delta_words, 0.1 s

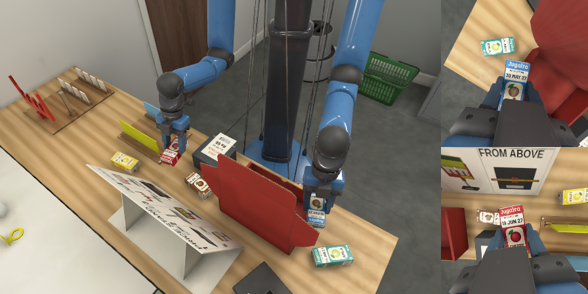R -201 750 657, -10 98 -19, -90 -1 43, 48. L 214 759 426, -4 98 -20, -98 0 21, 48. Base. Camera 905, -5 76 65, 100 7 0

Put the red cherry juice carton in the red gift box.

R right 53 up 2 near 15 cw 4 tipright 1 close 2 L left 30 down 1 away 6 cw 9 close 2 B500500500
